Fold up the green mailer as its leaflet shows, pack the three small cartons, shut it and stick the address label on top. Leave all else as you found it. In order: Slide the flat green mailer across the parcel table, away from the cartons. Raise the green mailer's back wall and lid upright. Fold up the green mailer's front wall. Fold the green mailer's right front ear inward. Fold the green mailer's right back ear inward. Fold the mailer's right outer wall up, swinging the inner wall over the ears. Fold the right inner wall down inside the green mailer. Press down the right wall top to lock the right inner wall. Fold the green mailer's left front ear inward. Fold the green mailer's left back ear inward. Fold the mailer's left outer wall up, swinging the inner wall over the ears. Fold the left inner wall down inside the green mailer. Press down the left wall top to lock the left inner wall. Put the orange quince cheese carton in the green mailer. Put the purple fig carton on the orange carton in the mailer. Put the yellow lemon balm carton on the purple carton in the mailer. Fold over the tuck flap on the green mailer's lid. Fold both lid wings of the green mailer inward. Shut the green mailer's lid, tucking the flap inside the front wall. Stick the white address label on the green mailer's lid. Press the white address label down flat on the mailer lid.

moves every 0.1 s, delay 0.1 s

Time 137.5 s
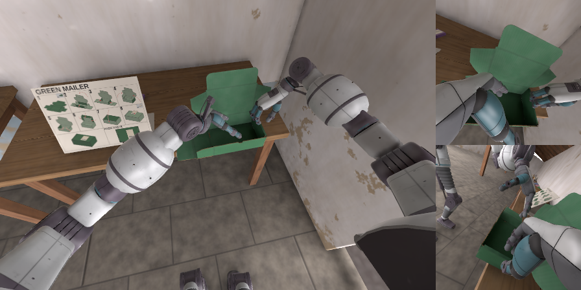C555 R550657395500600500402500480026t521535653i529581654m505582655e621606305 L509641373580560507534466412119t521514652i530371654m506369654e394632269

R469500501500498500500 L471501497500497500500e478493487 B501485487
R467500501500497500500 L470499498500497500500 B500484486
R466500501500497500500 L468501497500497500500 B500483486
R465500499500497500500 L467500496500497500500 B500483485
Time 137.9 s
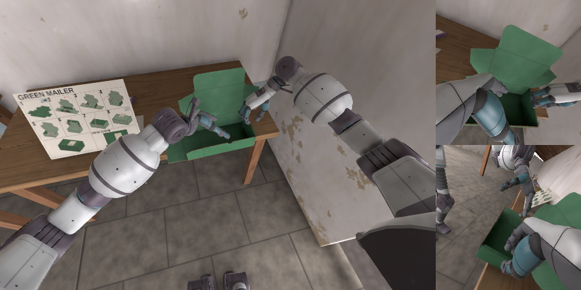C555 R537657395501600499403500477026t521535653i529581654m505582655e614608309 L497641372579560510537466414119t521514652i530371654m506369654e386629263

R465500500500497500500 L467500495500497500500 B500483484
R464500500500497500500 L467500495500497500500 B500482484
R463500499500497500500 L466501495499497500500 B501482484
R463500498500497500500 L466500494499497500500e476487482 B501482484
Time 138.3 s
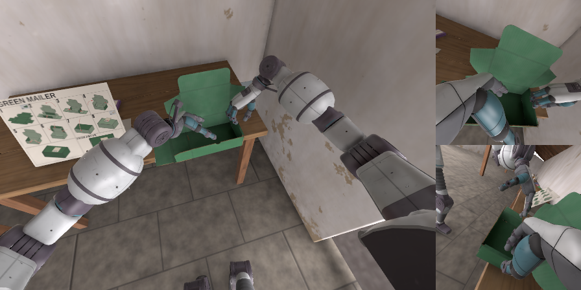C555 R522657395501600499404500473026t521535653i529581654m505582655e605610314 L483642370579560514541466415119t521514652i530371654m506369654e377626255

R462500499500497500500 L466499494500497500500e475485482 B500482484
R462500498500497500500 L465501493500497500500 B500481484
R462500496500496500500 L465501492500497500500 B500481484
R463499497501496501500 L465499493500497500500 B500482483
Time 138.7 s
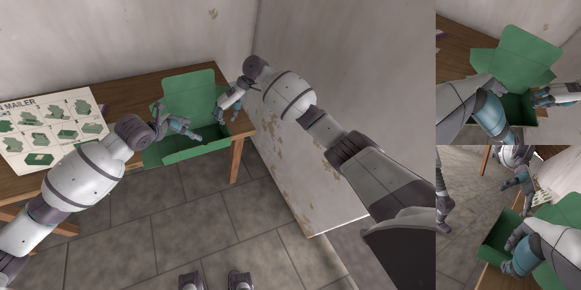C555 R507658394501600499405501469026t521535653i529581654m505582655e595611318 L469642367578560517545465418119t521514652i530371654m506369654e367621247

R463499498501497501500 L466500493500497500500 B500482483
R463501496500497500500e477499509 L466501492500497500500 B501482484
R463500496500497500500 L467501491500497500500 B501482485
R464500496500497500500 L467500492500497500500 B501482485
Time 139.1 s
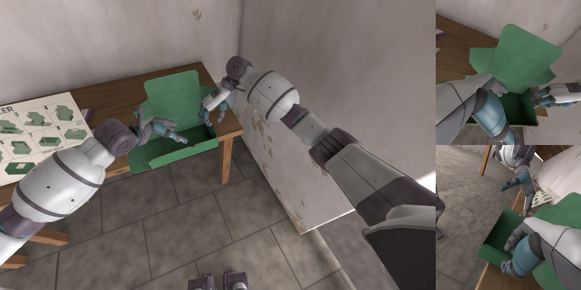C555 R492657393500600500407500464026t521535653i529581654m505582655e584611322 L455642365577560520548466419119t521514652i530371654m506369654e359615239

R465501495500497500500 L468501491500497500500e481481481 B500483484
R466499495500497500500 L469499491500497500500e481479482 B500483485
R467499495500497500500 L470500491500497500500 B500484485
R468499494 L471500491500497500500 B500484486
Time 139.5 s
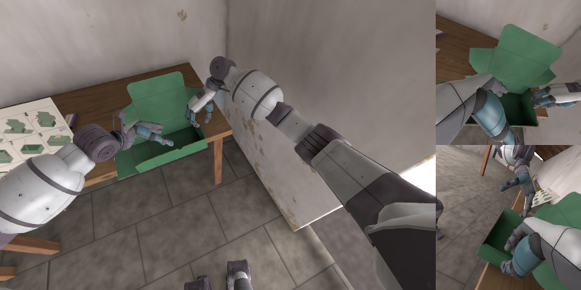C555 R477657391501600499408500460026t521535653i529581654m505582655e574611325 L442642361576560524552466422119t521514652i530371654m506369654e352607230

R470501494500498500500 L472501491500497500500 B500485486
R471501494500497500500 L473500491 B500485487
R472499495 L475500492500498500500 B501486488
R473500495501498500500 L476500493500498500500 B501487489
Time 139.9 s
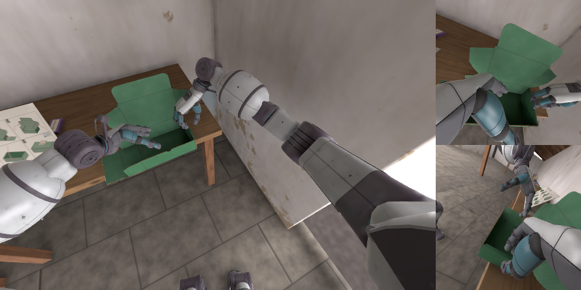C555 R464657389501600499410500457026t521535653i529581654m505582655e563610327 L430641357575560527555466423119t521514652i530371654m506369654e345599222

R475501495501498500500 L478501492499498500500 B500488489
R477500495500498501500 L478500493500498500500 B500488490
R479499495500498501500 L481500492500498500500 B500489490
R481499495500498500500 L483500493500498500500 B500490491
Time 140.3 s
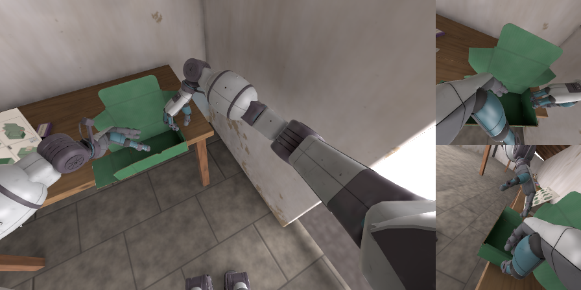C555 R455657387500600500411500454026t521535653i529581654m505582655e557610328 L422642355574560528557466425119t521514652i530371654m506369654e342593218

R483500496 L484500494e492483492 B500492492
R484500496500499500500 L486500495500499500500e493484493 B501492494
R487501497500499500500 L487501495500499500500e494487494 B501493494
R488500497 L490500496500499500500e496490495 B500494495
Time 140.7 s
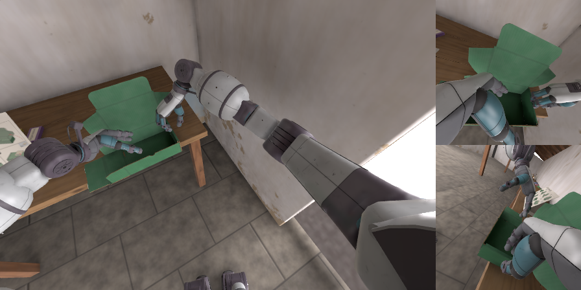C555 R448657386501600500412500453026t521535653i529581654m505582655e551609328 L416642353574560530558466426119t521514652i530371654m506369654e339587215

R492501498500499500500 L493501496500499500500e496491496 B500496496
R493498498 L494498498500499500500e497493497 B500497497
R495500498 L495501498 B500498498
L497501499
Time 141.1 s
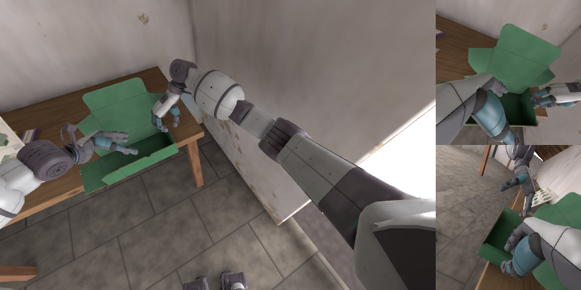C555 R445657385500600500412500452026t521535653i529581654m505582655e548609328 L413642351573560531559466427119t521514652i530371654m506369654e337584213

hold
hold
R500500500
hold
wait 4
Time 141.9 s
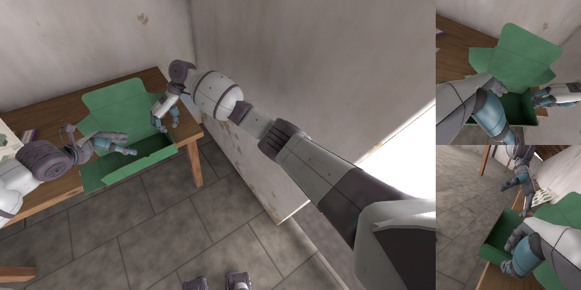C555 R445657384500600500412500452026t521535653i529581654m505582655e548609328 L413642351573560531559465427119t521514652i530371654m506369654e337583213

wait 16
Le504510496
Le509520492
Le513527490
Le515528490
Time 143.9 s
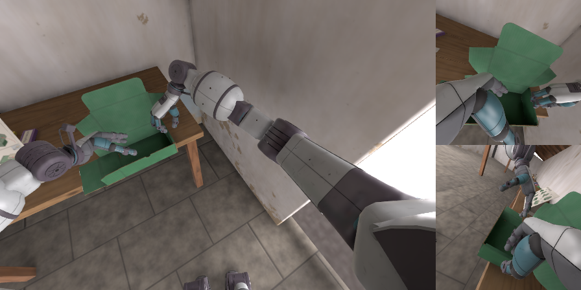C555 R445657384500600500412500452026t521535653i529581654m505582655e548609328 L413641351573560531559466427119t521514652i530371654m506369654e340590210

Le517531490
Le518532490
Le521534491
Le523534492
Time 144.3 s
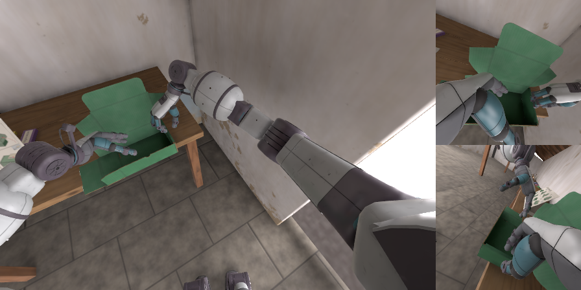C555 R445657384500600499412500452026t521535653i529581654m505582655e548609328 L413642351573561531559465427119t521514652i530371654m506369654e348602206

Le525535493
Le527536494
Le529536495
Le531535497
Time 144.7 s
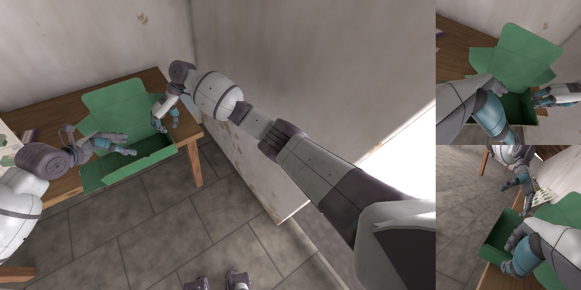C555 R445657384500600500412500452026t521535653i529581654m505582655e548609328 L413641350573561531559465427119t521514652i530371654m506369654e358616203

Le533534499
Le535533500
Le537532502
Le538531504
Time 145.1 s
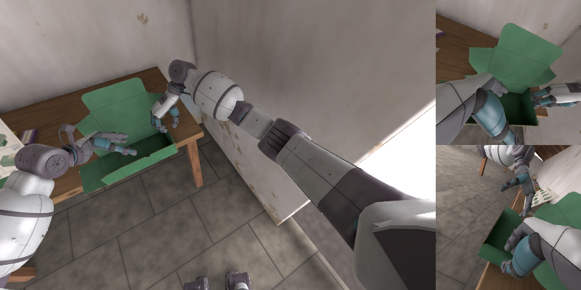C555 R445657385500600500412500452026t521535653i529581654m505582655e548609328 L412642351573560531559465427119t521514652i530371654m506369654e372630203

L501500500e539530506
Le539528508
Le540526509
Le540524510
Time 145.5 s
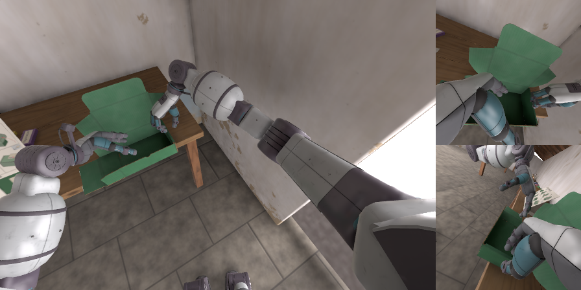C555 R445657385500600500412500452026t521535653i529581654m505582655e548609328 L412641351573560531559465427119t521514652i530371654m506369654e388642206

Le528516508
hold
hold
hold
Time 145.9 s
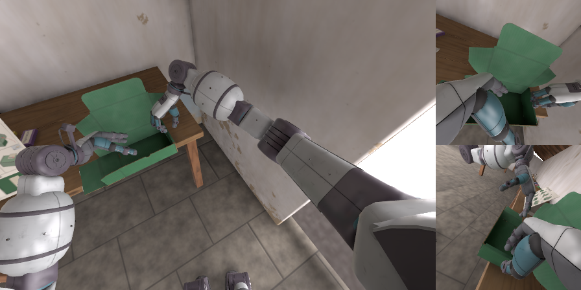C555 R445657384500600500412500452026t521535653i529581654m505582655e548609328 L413642351573561531559465427119t521514652i530371654m506369654e395646208

hold
hold
hold
hold
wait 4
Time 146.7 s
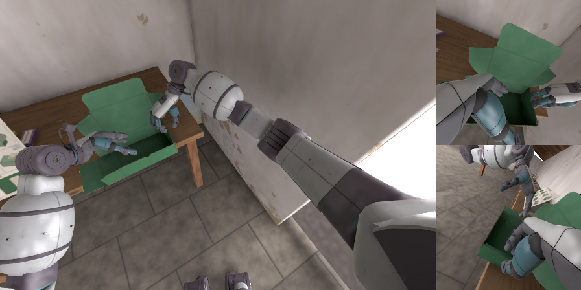C555 R445657384500600500412500452026t521535653i529581654m505582655e548609328 L413642351573561531559465427119t521514652i530371654m506369654e395646208

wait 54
R485498495500499501500t500498500i500501500m500501500 L484506487503502503500t500493502i500502501m500502501
R471496491500498501500t500495500i500504500m500504500 L467512474505503506500t500489502i500505501m500505501
R461495487499498501500 L456516465506503507500t500487501i500509501m500508500
R461496487500498501500 L455515465507503507500t500488500i500510500m500510500
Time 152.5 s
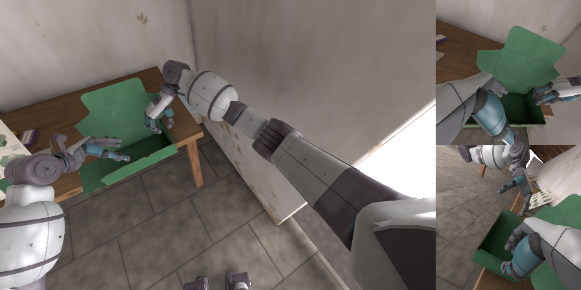C555 R435656381499600499413499450033t521531653i529584654m505585655e541608328 L402645343570564532559473424108t521504654i530377655m506374655e392642196

R467505489500498501500 L457515466507503508500t500490500i500510500m500511500
R475517492500498501500 L460516467506503508500t500490500i500510500m500511500
R486530496 L462519467506504508500t500494500i500510500m500511500e500486461
R495539499500500501500 L465524467506504507500t500494500i500511500m500511500
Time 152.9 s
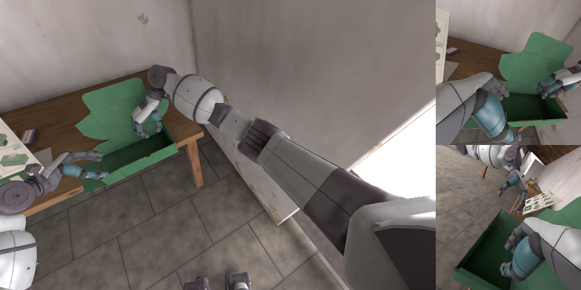C555 R424662378498600498415498448035t521530653i529585654m505586655e531608326 L385652329564568534557487419083t521492653i530390655m506387655e390636178

R499542500e495506494 L475534469507503506500t500496500i500503500m500505500
R501540500e498501499 L488541471507502505500i500504500m500505500
R500528500e498499501 L506538473507495502500m500501500
R501518501e498500500 L518527475507488498500t501488499i500510499m500505499
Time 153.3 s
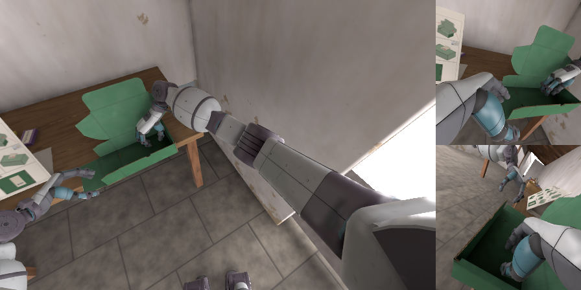C555 R424677378498600498415497448035t521530653i529585654m505586655e530609325 L379667317560569540556499417073t521488653i530396655m506394655e399635165

R501514499e498501499 L527517476506484495500t500499500i500501500m500502500
R501513499e498500500 L527510480505484495500t500493500i500505500m500504500
R500510500e499499501 L518505489503489496500t499505500i500496500m500500501
Rt501500500 L507503497t500504500
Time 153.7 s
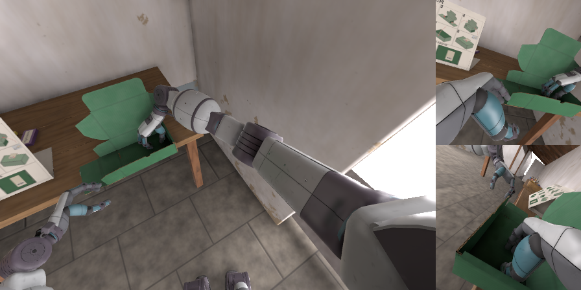C555 R423680379498600499415498448035t520530653i529585654m505586655e527609327 L387671311554562557572501430063t521482653i530401655m506398655e424640157

Lm500499500
hold
hold
Rt501501501
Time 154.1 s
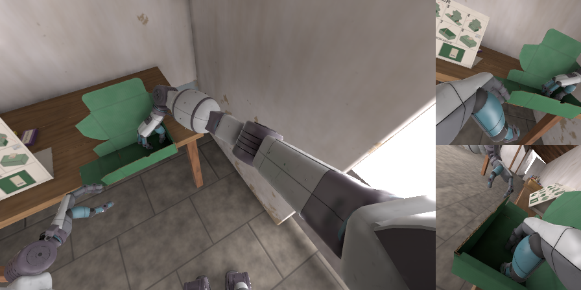C555 R424680379499600500415499448035t521530653i529585654m505586655e528608326 L388672310555561557572500431070t521487653i530397654m506397655e425640157

Rt501501501
L499500503
L499501503
R501509500
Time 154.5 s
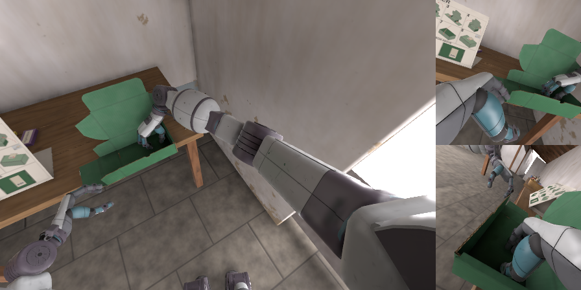C555 R424680379499600500415499448035t521530653i529585654m505586655e528608326 L388672310555561557572500431070t521487653i530397654m506397655e425640157

hold
hold
L515501512
Rt501501501 L527502523e505508511
L519502533500502500500e486507519
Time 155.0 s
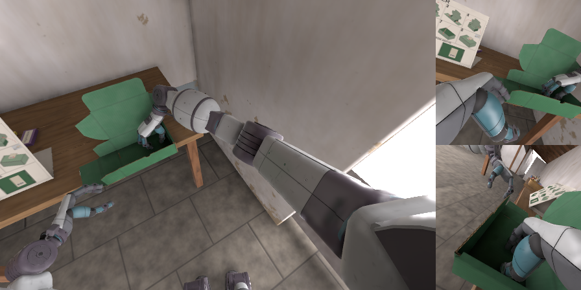C555 R424680379499600500415499448035t521530653i529585654m505586655e528608327 L392672313555561557572500431070t521487653i530397654m506397655e427642159

L498501536500505500500
L488500540500508500500
Rt502499500 L491501541499511500500
L501501539500515500500
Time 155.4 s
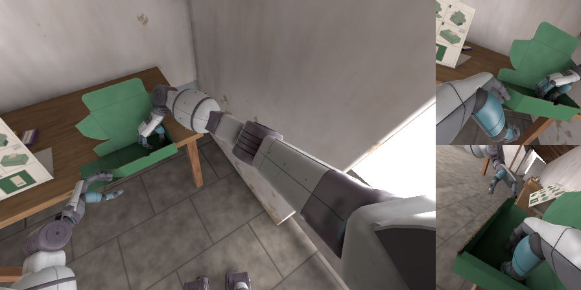C555 R424680379499600500415499448034t521531654i529585654m505586655e528608327 L393673327559561553566500425069t521487653i529399654m506397655e411643172

L509500534500518500500i501497501
L518500525500520500500
L523500517500519500500i501498500e470494527
L524500507500516500500e482497518
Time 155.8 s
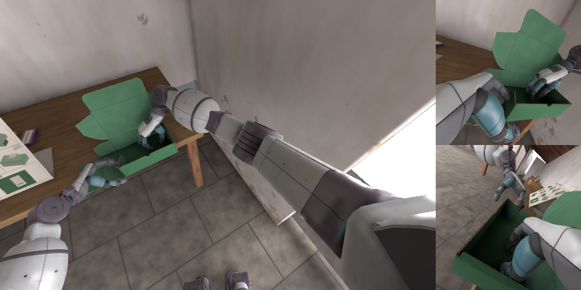C555 R424680379499600500415499448034t522531653i529585654m505586655e528608326 L398673339570562536545500411070t521487653i530396655m506397655e393640185

L517500500500512499500
L493499501501502498500
L468499505501493497500i500501500
Rt501500500 L452500507501489497500
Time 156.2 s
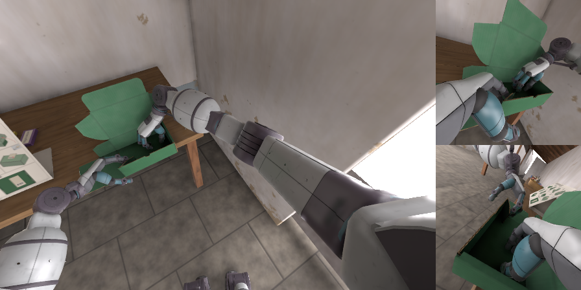C555 R424680378499600500415499448034t521531653i529585654m505586655e528608326 L398672339574560530538500407071t522487653i530395655m506397655e390639187

L447500506501490498500
L445500506500492500500
L445500507498493502500
L446500514498494502500
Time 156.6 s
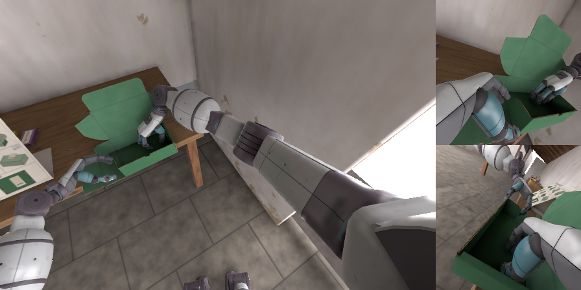C555 R424680378499600500415499448034t521531653i529585654m505586655e528608326 L379671342571559539548500412070t522487653i530396655m506397655e386638189

L451502522499496501500
L467503533502498498500
L485504539503498496500
L509505529504498494500
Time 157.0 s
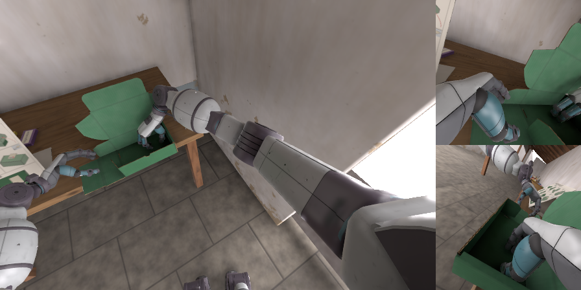C555 R424680379499600500415499448035t522530653i529585654m505586655e529608326 L362671352570557542551500414070t522487653i530397655m506397655e382638203

L526504513504497493500
L534504492503495496500
L534501481500493500500
L535500482498492502500e525507466
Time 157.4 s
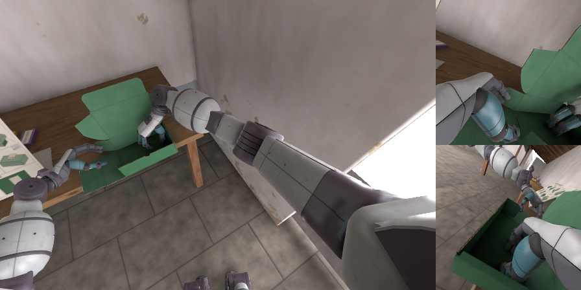C555 R424680378499600500415499448034t522531653i529585654m505586655e528608326 L372672354571551548556500417070t522487653i530397655m506397655e390642198

L538500492498491503500e531511477
Rt501501501 L540501505497490503500e542517492
L539501514497489503500e553523506
L535499522498487502500
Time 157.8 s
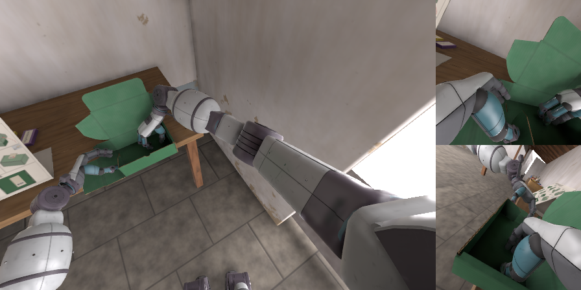C555 R424680379499600500415499448034t521531653i529585654m505586655e528608327 L387673353562555555567500425070t521487653i530397655m506397655e407649194

L530502525498486501500e564524523
L523501527499486501500e555518526
L516501525499486501500e546512525
L509502517500491500500t500501500
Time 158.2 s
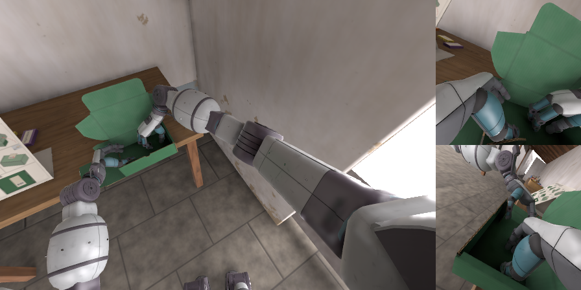C555 R424680379499600500415499448034t521531654i529585654m505586655e528608326 L397672362550557565579500439069t521487653i530397655m506397655e429656203

L504502508500496500500
hold
Rt500499500 Lt500501500
hold
